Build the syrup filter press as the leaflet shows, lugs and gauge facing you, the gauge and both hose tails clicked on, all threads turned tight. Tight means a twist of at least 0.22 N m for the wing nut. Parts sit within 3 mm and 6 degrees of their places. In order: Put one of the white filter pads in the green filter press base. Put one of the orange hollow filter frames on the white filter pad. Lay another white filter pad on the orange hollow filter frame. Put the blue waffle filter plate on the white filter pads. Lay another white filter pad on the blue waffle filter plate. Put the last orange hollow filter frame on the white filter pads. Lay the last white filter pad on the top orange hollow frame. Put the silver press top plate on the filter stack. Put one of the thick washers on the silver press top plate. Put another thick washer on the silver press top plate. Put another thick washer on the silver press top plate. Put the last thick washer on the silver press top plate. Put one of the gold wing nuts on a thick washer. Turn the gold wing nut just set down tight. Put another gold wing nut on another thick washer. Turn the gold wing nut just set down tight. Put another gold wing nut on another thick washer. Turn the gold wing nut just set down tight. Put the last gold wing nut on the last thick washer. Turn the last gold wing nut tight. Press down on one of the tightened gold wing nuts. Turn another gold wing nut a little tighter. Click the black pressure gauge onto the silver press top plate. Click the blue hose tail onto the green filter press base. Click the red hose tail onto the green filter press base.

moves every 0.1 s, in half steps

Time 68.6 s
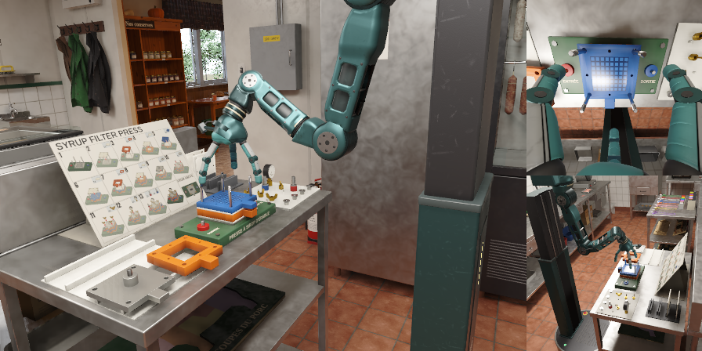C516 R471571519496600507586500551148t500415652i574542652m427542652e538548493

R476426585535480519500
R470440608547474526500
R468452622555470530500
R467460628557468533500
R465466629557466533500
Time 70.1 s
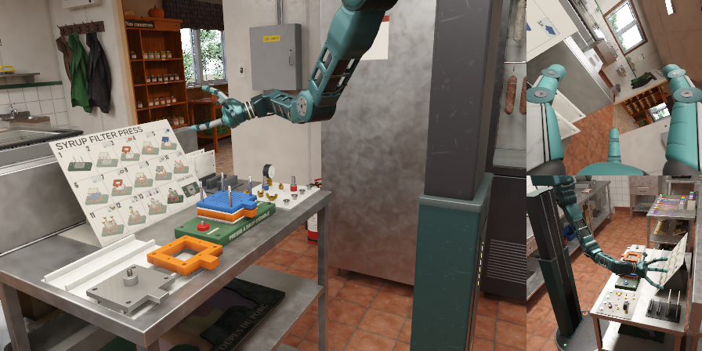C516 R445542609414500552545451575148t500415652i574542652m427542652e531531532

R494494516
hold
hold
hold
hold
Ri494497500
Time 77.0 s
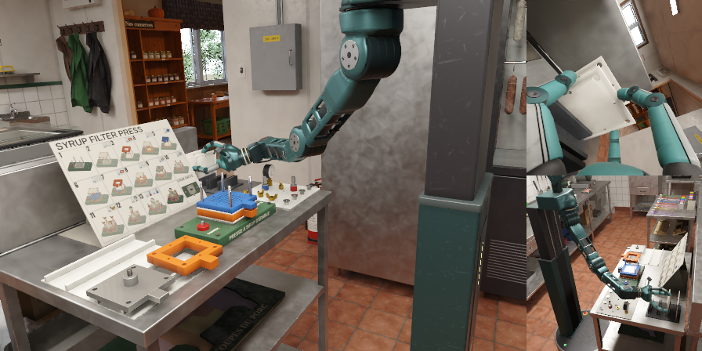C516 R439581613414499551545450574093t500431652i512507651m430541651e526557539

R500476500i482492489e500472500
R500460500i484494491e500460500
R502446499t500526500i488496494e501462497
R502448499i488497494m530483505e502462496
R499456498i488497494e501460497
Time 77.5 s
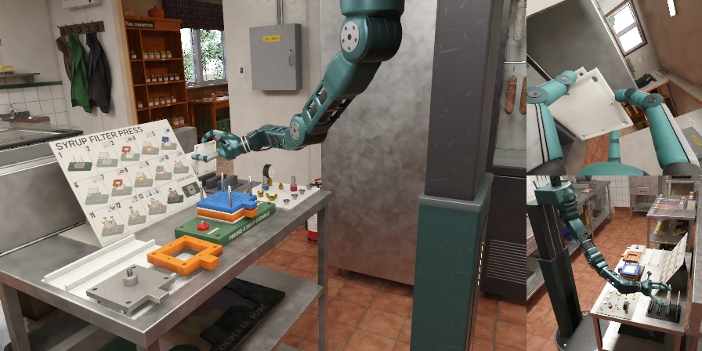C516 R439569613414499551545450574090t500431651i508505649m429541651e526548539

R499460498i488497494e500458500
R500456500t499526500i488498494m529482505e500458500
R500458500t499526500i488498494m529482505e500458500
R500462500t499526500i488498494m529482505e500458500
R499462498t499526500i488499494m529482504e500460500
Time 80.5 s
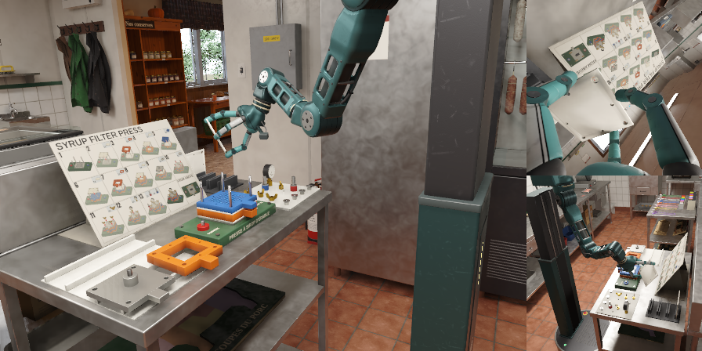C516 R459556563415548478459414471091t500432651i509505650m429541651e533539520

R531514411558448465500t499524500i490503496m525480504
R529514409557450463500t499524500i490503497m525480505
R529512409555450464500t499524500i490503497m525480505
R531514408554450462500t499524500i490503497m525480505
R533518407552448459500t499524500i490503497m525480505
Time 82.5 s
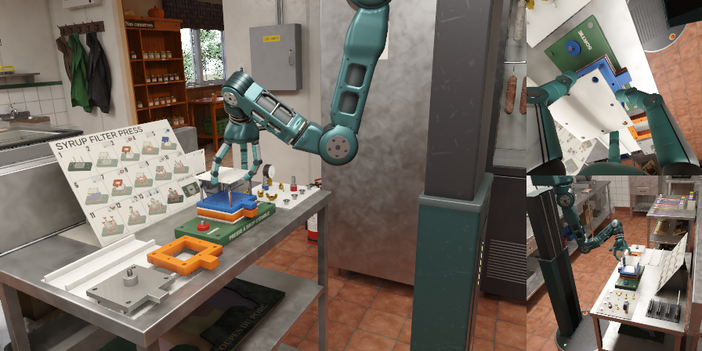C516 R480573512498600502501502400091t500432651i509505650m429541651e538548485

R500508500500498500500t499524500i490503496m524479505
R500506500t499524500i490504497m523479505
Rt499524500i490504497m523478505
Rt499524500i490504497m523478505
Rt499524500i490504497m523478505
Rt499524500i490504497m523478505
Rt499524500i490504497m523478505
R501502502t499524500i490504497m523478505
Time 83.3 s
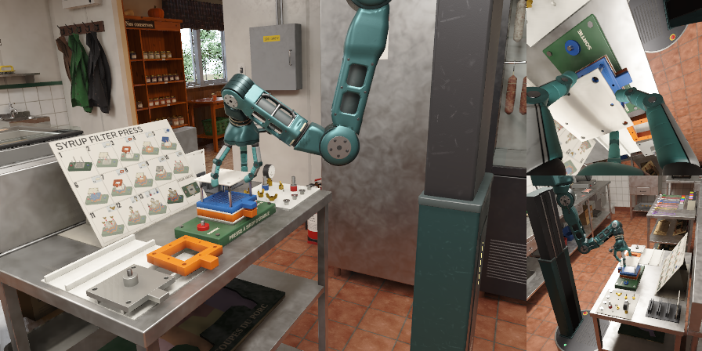C516 R480574512498600502502502400091t500432651i509505650m429541651e539549485

R501508502t499524500i490504497m523478505
R501514502501502497500t499524500i490504497m523478505
R500524500t499524500i490504497m523478505
R500530500500500500500t499524500i490504496m523478505
R502536499t499524500i490504496m523478505
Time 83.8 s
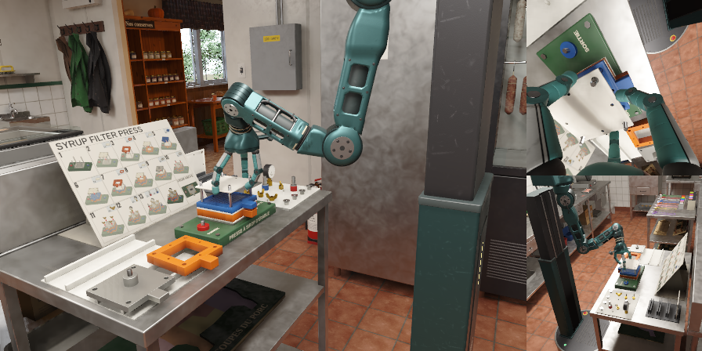C516 R480580512499600502501502400091t500432651i509505650m429541651e541549485

R500538500t499524500i490504497m523478505
R500534500t499524500i490504497m523478505
R500526500t499524500i490504497m523478505
R500516500t499524500i490504497m523478505
R500508500t499524500i490504497m523478505
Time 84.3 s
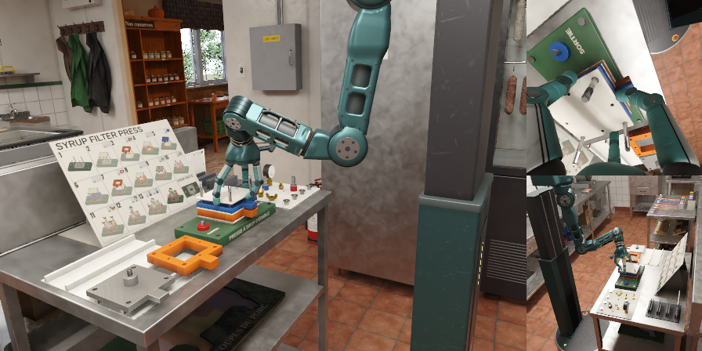C516 R480587512499600502501502400091t500432651i509505650m429541651e543549484

R500504500t499524500i490504497m523478505
Rt499524500i490504497m523478505
Rt499524500i490504497m523478505
Rt499524500i490504497m523478505
Rt499507501i501503499m508492503
Rt500498501i505503500m494504498
Rt500499501m493504497
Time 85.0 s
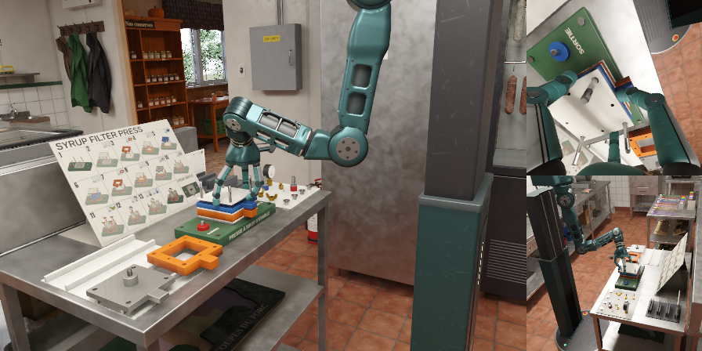C516 R480587512499600502501502400094t500431652i511506649m427542650e544549484

Rt500501502i505503500m492504497
Rt500500502i505503499
Rt500497501i505503499m500500501
Rt500493499i505503499m503498501
Rt500492499i507504501m504498502
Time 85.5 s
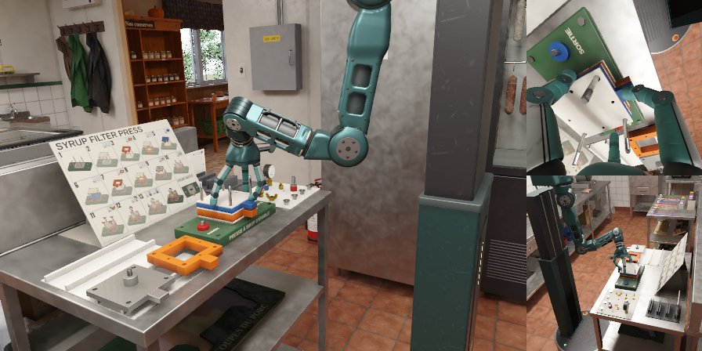C516 R480587512499600502501502400106t500428653i518510649m421545648e544549484

Rt500495500i506503503m502499502
Ri503502503m501499502
Rt500497500i501501502
Rt500496500i501500502
hold
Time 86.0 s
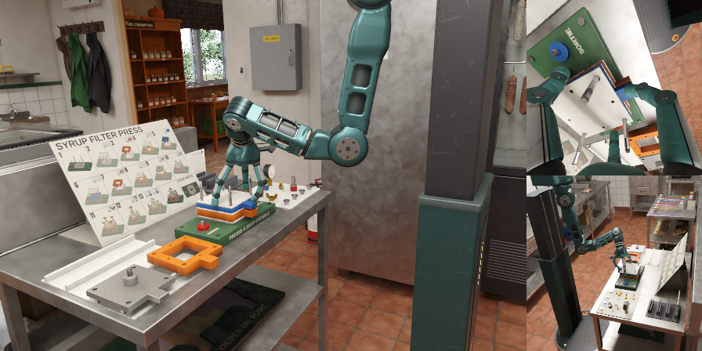C516 R480587512499600502501502400113t500420653i523513652m424544651e544549484

R500500500t500503500i503502501m505497502
R500488500t500518500m510494502
R500472500t500519499m513492501
R496444498501498502500t500516499m511494500
R490420492502494503500t500511499m510494500
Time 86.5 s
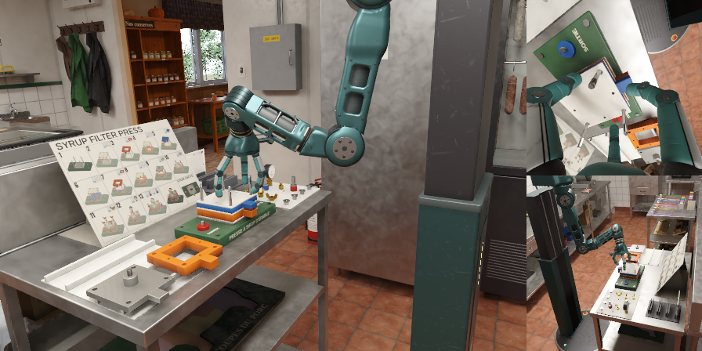C516 R480579512498600502502502400091t500440653i526515652m438536652e542549485

R473420472503480505500t500510500m510494500
R457436449505466507500t500509500m511494500
R448472422503456505500t500509500m510494500
R445506399501450502500t500512500m510494500
R453536387501446497500t500512500m511494500
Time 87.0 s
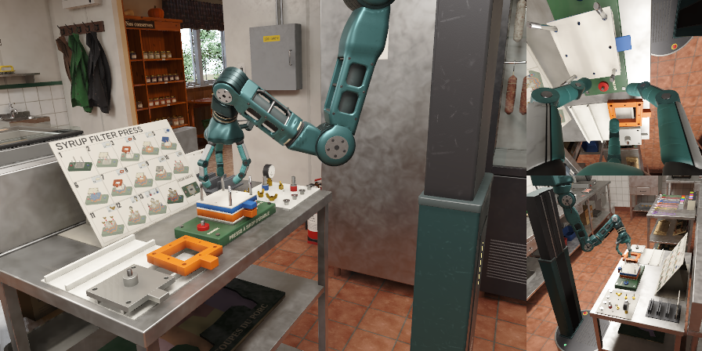C516 R468570493494600504537506407069t500455653i526515652m453527652e534548481

R461554381499448496500t500512500m510494500
R470566382498452494500t500512500m510494500
R475570383497452495500t500505500m510494500
R480570387497454495500t500505500m510494500
R482566393497458495500m510494500
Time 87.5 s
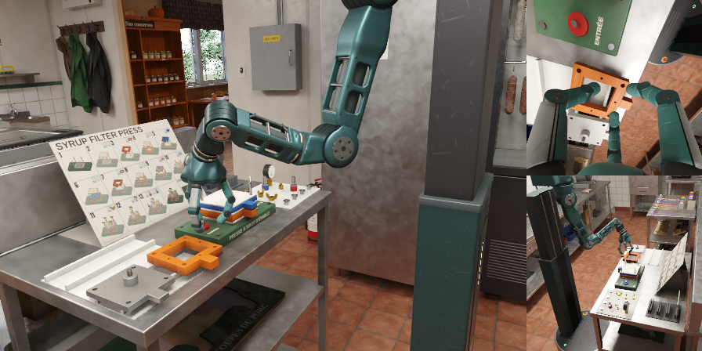C516 R461587463498600502573502432050t500468653i526515652m468519653e534547475

R488552416496468498500t500510497i490494496m509495497
R492536442497478499500t500501500i501500500m501500500
R497520471497488499500t500501500i501500500m501499500
Rt500496502i505503502
R500502500t500498501m502499501
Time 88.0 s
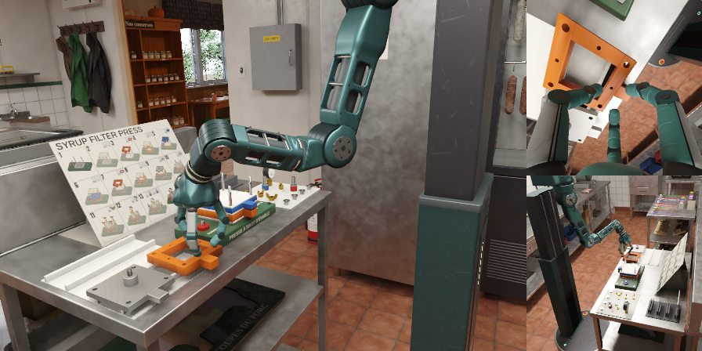C516 R459593452500600500582500443043t500471653i525514652m473516652e532546471

hold
hold
R500508500
R502516499
R503528501
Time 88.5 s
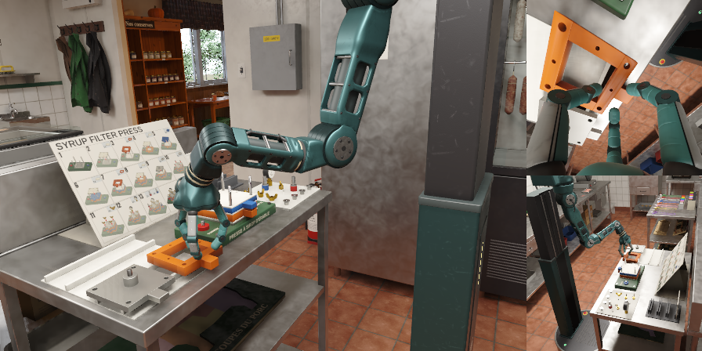C516 R459596452499600500582500443044t500470653i526515652m474515653e532546472

R501534502499502498500
R501530502
R500518500
hold
R500502500
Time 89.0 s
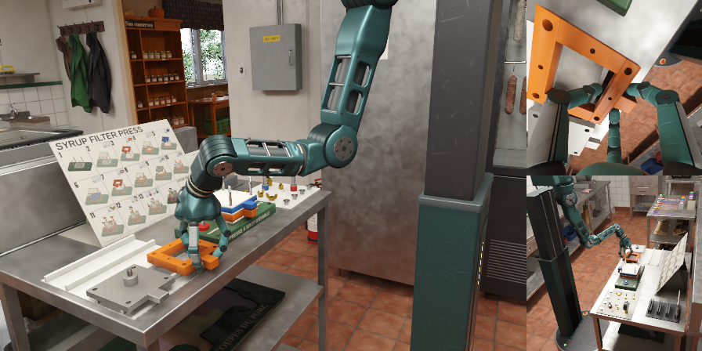C516 R460601452500600499581499442044t500470653i526515652m474515653e533547472

hold
R500500500
Rt500503500i499499500m502499500
Rt500506500i496497500m505497500
R500502500
Rt500506500i496497500m505497500
Rt500506500i496497500m505497500
Rt500501500i495497500m505497500
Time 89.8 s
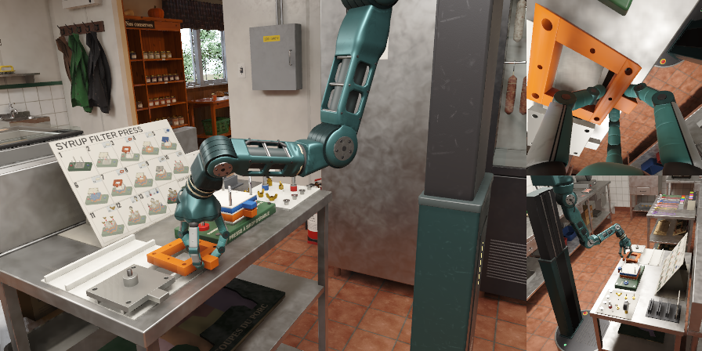C516 R459601452500600499582500442032t500477654i521512653m479512653e533547472

Rt500500499i499500500m506497499
Rm507496499
Rt500507498i494496498m507496497
Rt500520492i478487488m521488488
Rt500530484i466480476m533481476
Rt500534480i462478470m538478469
hold
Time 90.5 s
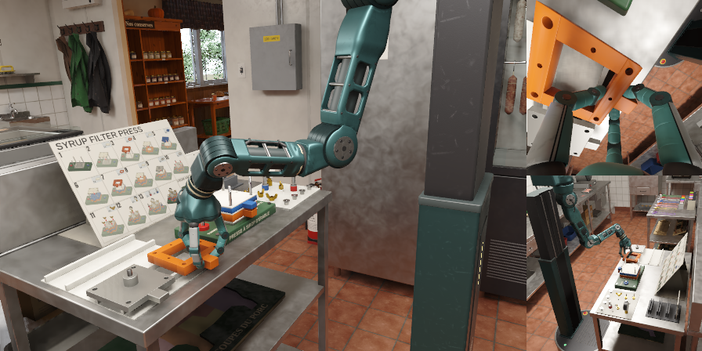C516 R459602452500600499582499442026t500478652i519511652m482510653e533547472

R500490500t500532481
R500480500m537479470
R500464500
R500450500
R499452498
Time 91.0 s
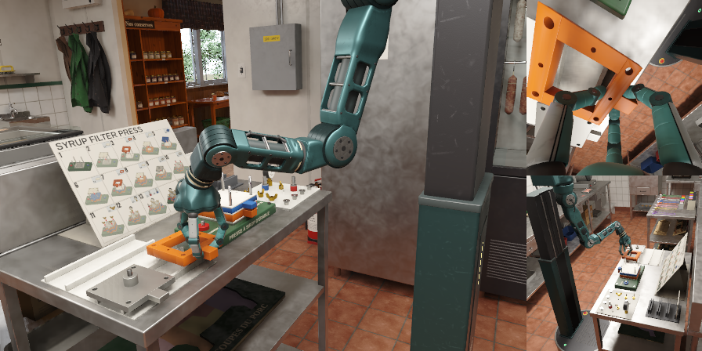C516 R460595452500600499581499442026t500478652i519511652m482510652e532546472

R499462498
R500480500
R500492500
hold
hold
R504484517503498501500
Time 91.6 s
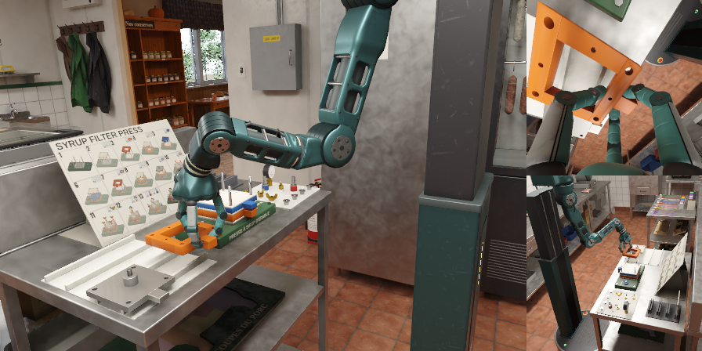C516 R460590452500600499581499442026t500478652i519511652m482510652e531546471

R509468538503496501500
R517446566503492501500
R524428591504490499500
R529418609506490501500
R536422619506492501500
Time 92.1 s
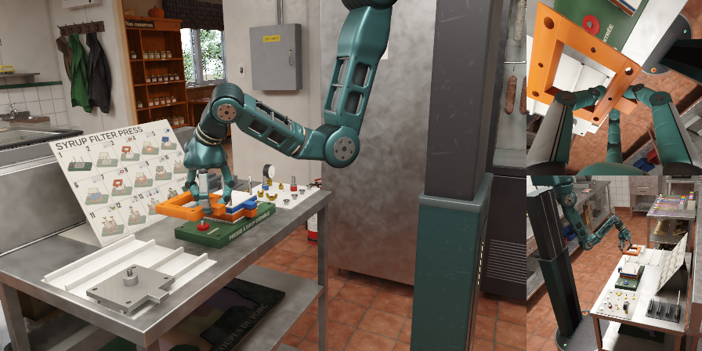C516 R464575471500600502585501448026t500478652i519511652m482510652e536548477

R542436624
R546456626501498502500i464478471
R549482624499498503500i464478471
R547504613498500504500i464478471
R535518585i464478471
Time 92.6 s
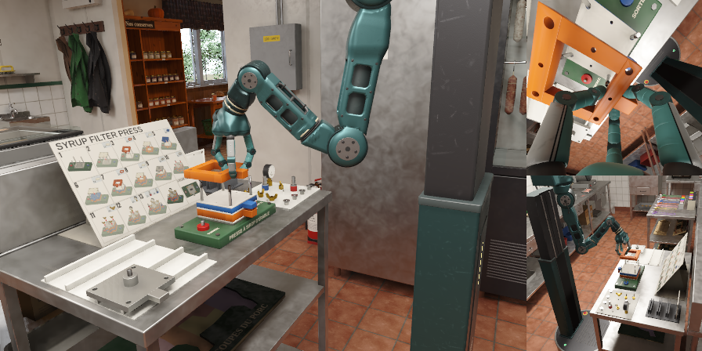C516 R476566503498600501587503450026t500478652i519511652m482510652e544549484

R523522557500502500500i464477472
R509514528i464477472
R500504507500500500500i464477471
Ri464477471
Ri464477471
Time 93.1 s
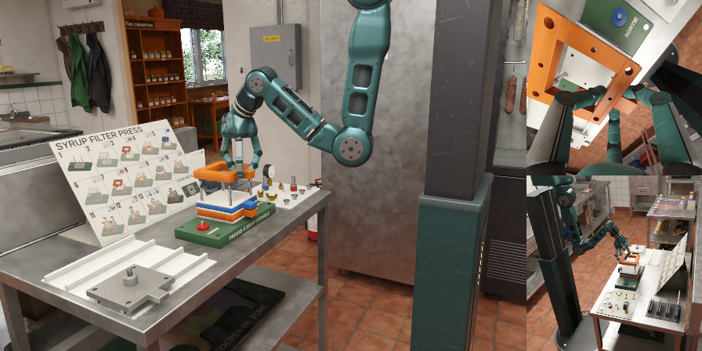C516 R479569510498600500586502450026t500478652i519511652m482510652e547550485

Ri464477471
R501502502i464477471
R500506500i464477471
R502510499i464477471
R502514499i464477471
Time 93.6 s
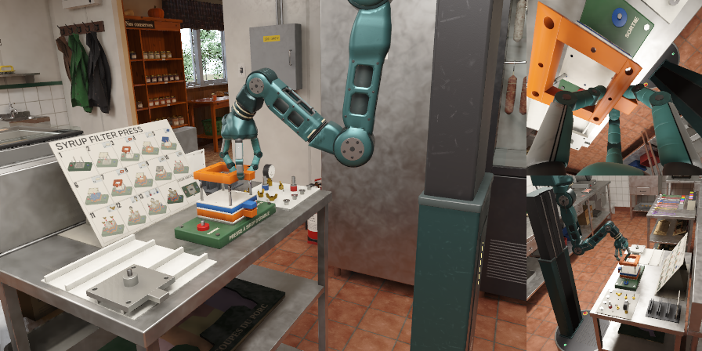C516 R479571510498600501586502450026t500478652i519511652m482510652e548550485

R500522500i464477471
R500530500i464477471
R501540502i464477471
R501546502i464477471
R502544499i464477471
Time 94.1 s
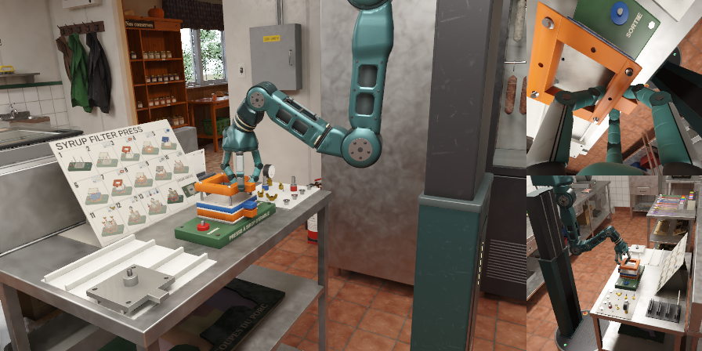C516 R479580510498600501586502450026t500478652i519511652m482510652e553550483

R500536500i464477471
R500522500i464477471
R500510500i464477471
R500504500i465477471
Ri465477471
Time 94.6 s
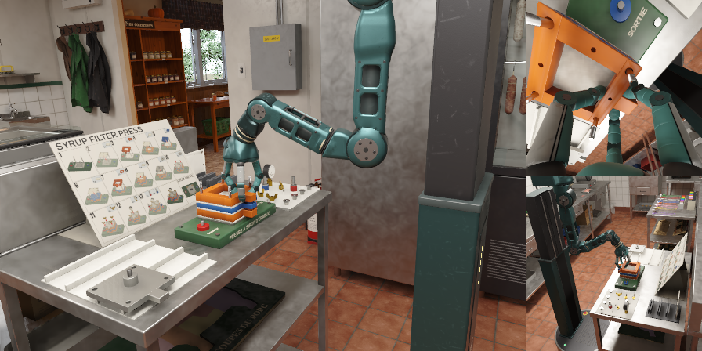C516 R479586510498600501586502450026t500478652i519511652m482510652e555550483

Ri465477471
Ri465477472
R500498500502500499500t500525487i472481481m529483480
R500500500t500509496i489493495m511494495
Rt500499500i500500501m499500500
Rt500499500i501500500
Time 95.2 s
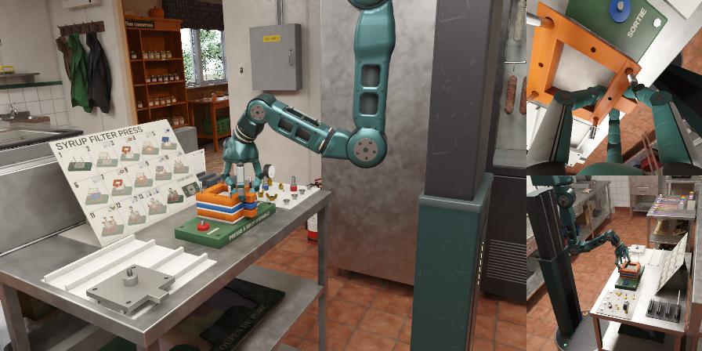C516 R479585510498600501586502449030t500476653i520511653m481511653e555550483

Rt500499500i501501500m499501500
R500502500t500499499i502501499m499501499
Rt500495499i504503499m494503499
Rt500493499i507504499m492505499
Ri506503500
R500498500t500498500i503502500m497502500
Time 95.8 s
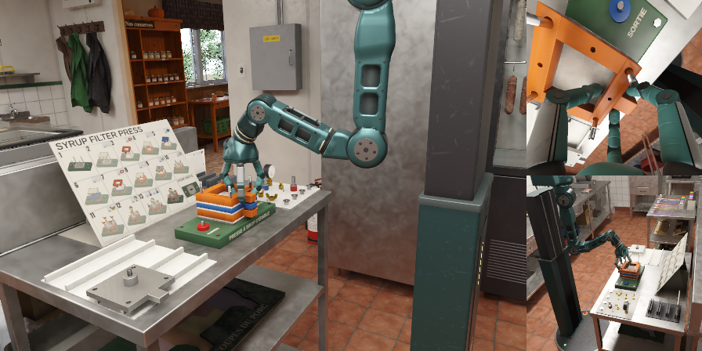C516 R479586510498600501586502450045t500469652i526515652m474515652e555550483

R500482500t500495501i505503501m495503501
R500462500498502501500t500490501i509505501m491505501
R496438505494506502500t500485500i514508500m487508500
R492424513488514501500t500482500i516509500m484509500
R484424530476530504500t500482500i517510500m484510500
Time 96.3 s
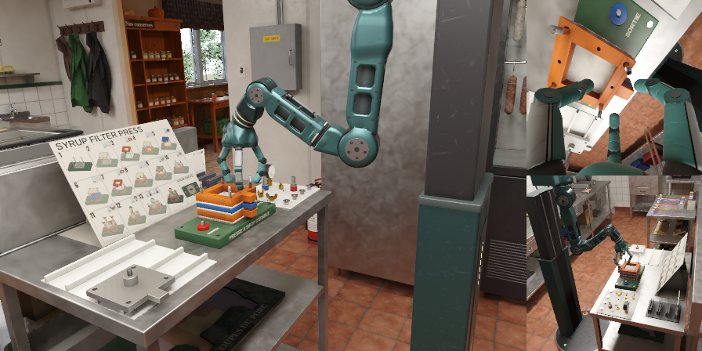C516 R478574511497600497584501445075t500454653i539523653m461523653e549550485

R478434545463544506500t500482500i517510500m483510500
R473444563451556507500t500482500i516509500m484509500
R471450574444560507500t500482500i516509500m484509500
R471454581440562508500t500482500i516509500m484509500
R470456584438560509500t500485499i514508499m486508499
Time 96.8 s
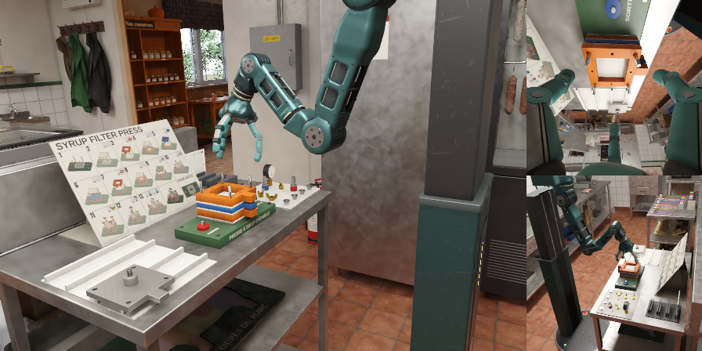C516 R471559526480589459550474417133t500425653i564537653m436537653e531544503

R470460584437558507500t500490499
R469462582437556507500t500496500
R468464583437556507500
R467466586435556508500
R467468586436556510500
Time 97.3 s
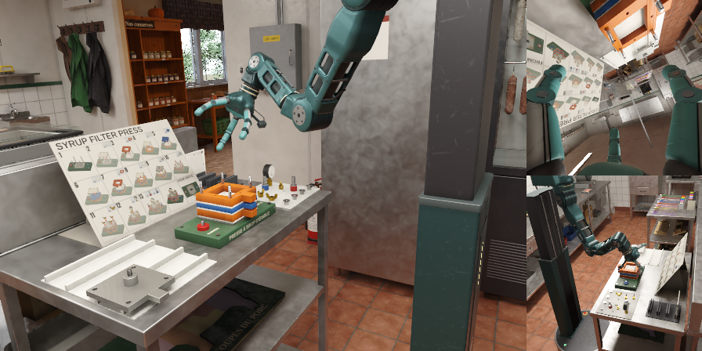C516 R462548548446553435512428432148t500415653i573542652m427542652e527534524

R468468583438558509500
R468468583437558507500
R467466582437558507500
R467464582437558507500
R467464579437558507500
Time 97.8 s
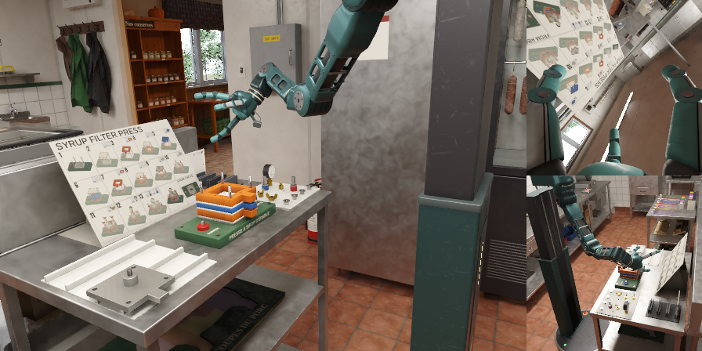C516 R452537571412513454495402482148t500416653i573542652m427542652e529527536

R467466579435558508500
R467466579435556508500
R465464580435556508500
R464466581434554510500
R462466582432554511500
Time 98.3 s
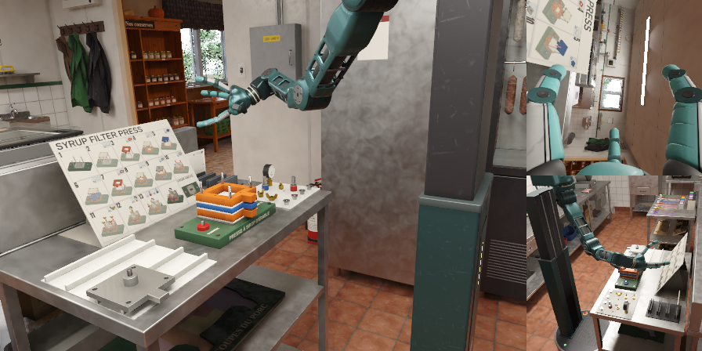C516 R443528594400491502509409541148t500416653i573542652m427542652e529523540

R462466582434554510500
R464466578436550510500
R469468570439546511500
R478476552452536509500
R485484535469524507500
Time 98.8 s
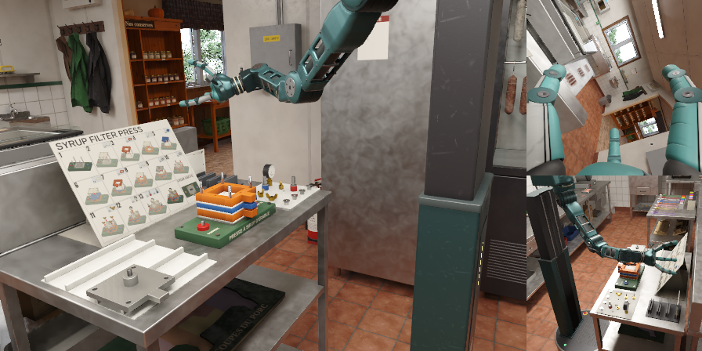C516 R434519614412497547540444572148t500416653i573542652m427542652e523518542

R494494516483512504500
R498498504
hold
hold
Ri490494501
Ri474485506
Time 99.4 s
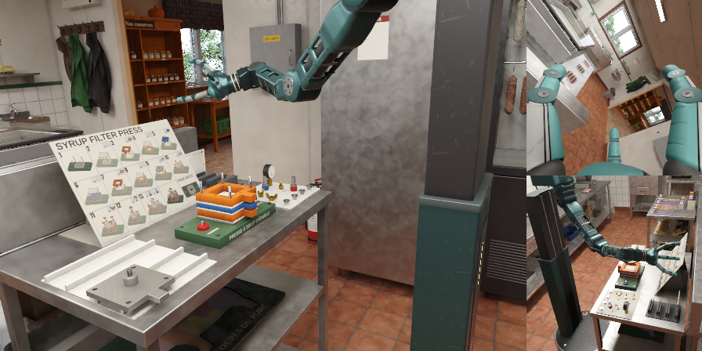C516 R434519616414499552545450574148t500416653i571541653m427542652e522518542

Ri471483505
Ri471483502
Ri476486498
Ri482490496
Ri488493496
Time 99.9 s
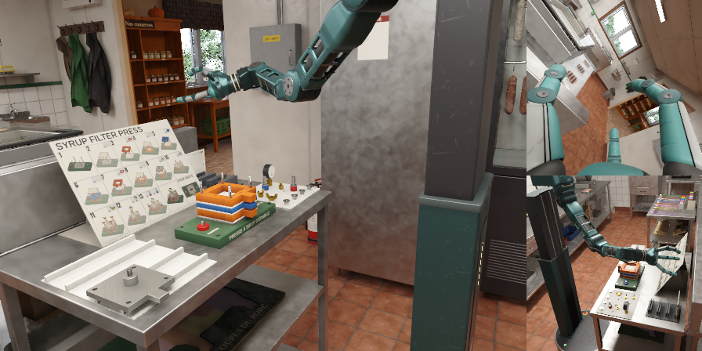C516 R434519616414499552545450574120t500416653i531518655m427542652e522518542

hold
hold
hold
hold
R500502500
R500508500e500506500
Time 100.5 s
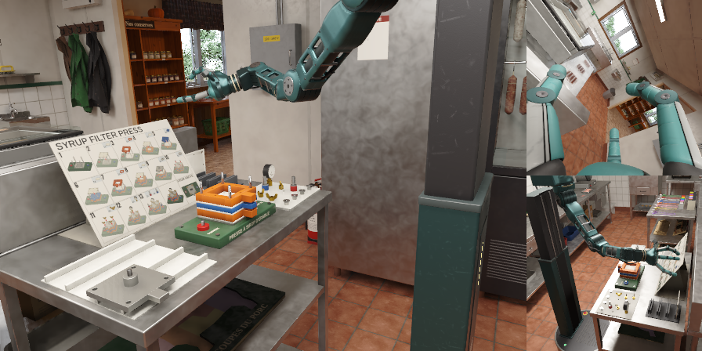C516 R434519616414499552545450574115t500416653i525515653m427542652e522518542

R500518500e500518500
R500528500e500530500
R500538500e500538500
R500546500e500542500
R500552500e500544500
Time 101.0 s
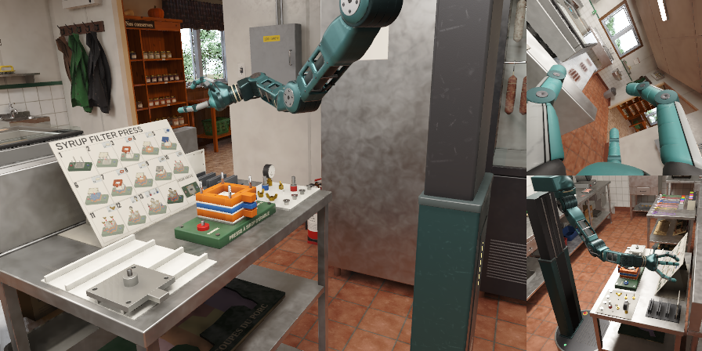C516 R434529616414499552545450574115t500416653i525515653m427542652e523525542

R500550500e500542500
R500544500e500540500
R500538500e500540500
R500538500e500542500
R500542500e500542500
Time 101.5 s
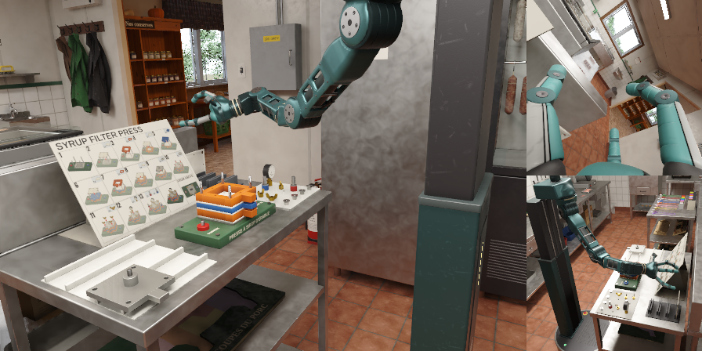C516 R434540616414499552545450574115t500416653i525515653m427542652e523536542

R500542500e500542500
R500542500e500542500
R500540500e500542500
R500542500e500542500
R500540500e500542500
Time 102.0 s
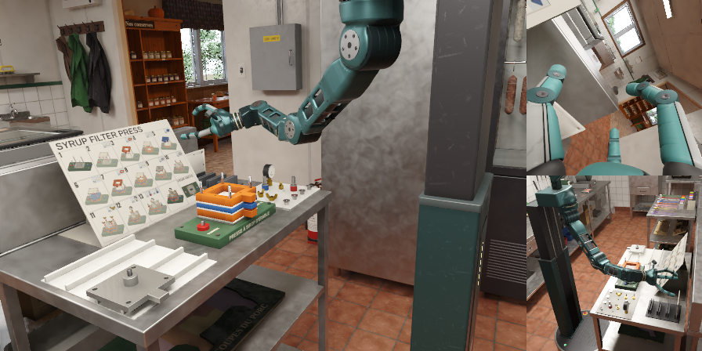C516 R434552616414499552545450574115t500416653i525515653m427542652e523548542

R500542500e500542500
R500542500e500542500
R500542500e500542500
R500542500e500542500
R500540500e500542500
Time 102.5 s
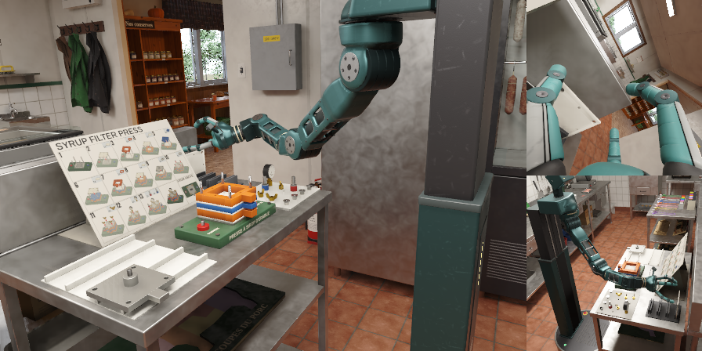C516 R434563616414499552545450574115t500416653i525515653m427542652e523559542

R500540500e500542500
R500542500e500542500
R499542498e500542500
R499540498e500542500
R500536500e500542500
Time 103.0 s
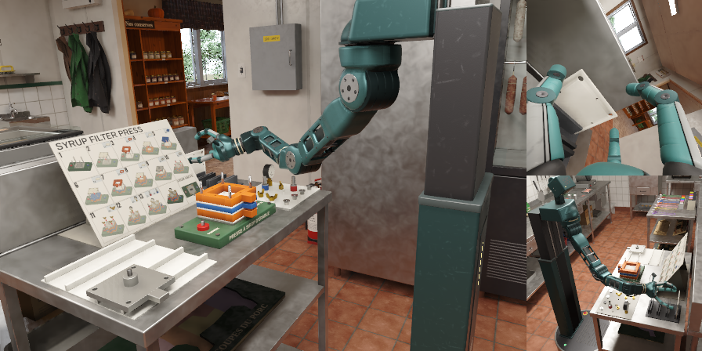C516 R434573616414499552545450574115t500416653i525515653m427542652e523570542

R500530500e501542502
R500520500e500530500
R500510500e500514500
hold
hold
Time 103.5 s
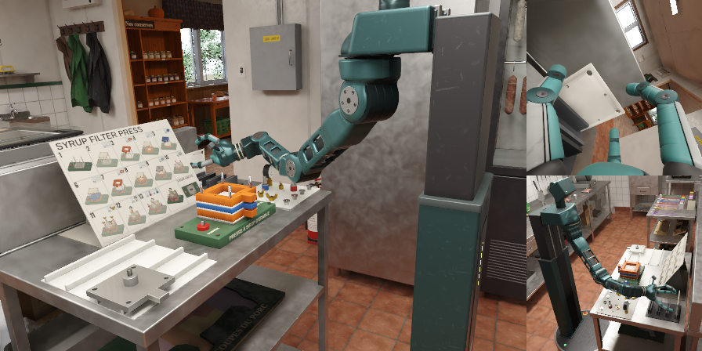C516 R434577616414499552545450574115t500416653i525515653m427542652e522576542

R497504502
R489508505
R482512510
R479518512
R481518511
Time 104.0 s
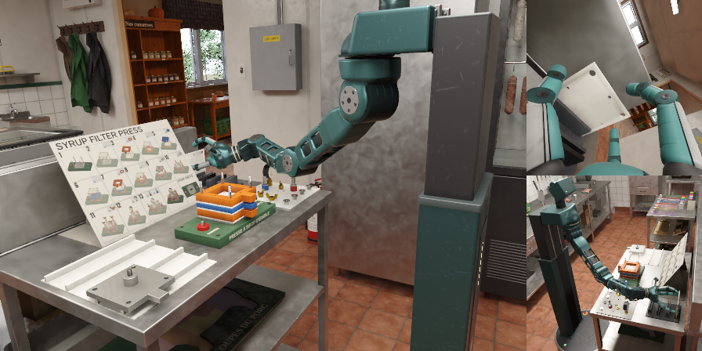C516 R430580618414499552545450574115t500416653i525515653m427542652e520572544

R486516507
R493512505
R498510501
hold
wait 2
Rt500511500i495497500m505497500
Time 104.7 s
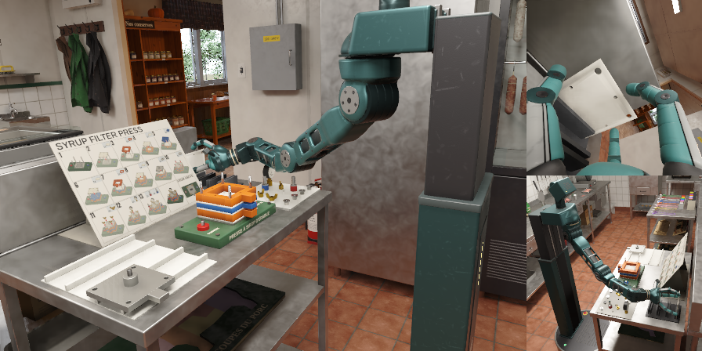C516 R429582619414499552545450574115t500416653i525515653m427542652e519569545

hold
Rt500510499
Ri495497500m500500501
Ri495497500m500500501
Ri495497500
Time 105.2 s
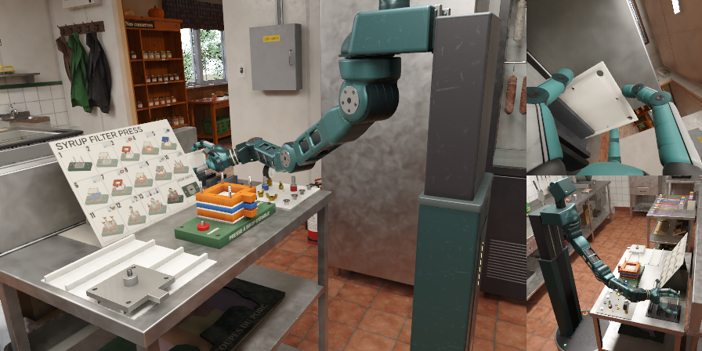C516 R429582619414499552545450574102t500426652i519511653m429541652e519569545

Rt500512501i496498498m506497502
R500502500t500520501i488493493m516491504
R500502500500498500500t500527500i481489488m526485504
Rt500527500i478488487m530482504
R500502500500500500500i480489488
Rm529483504
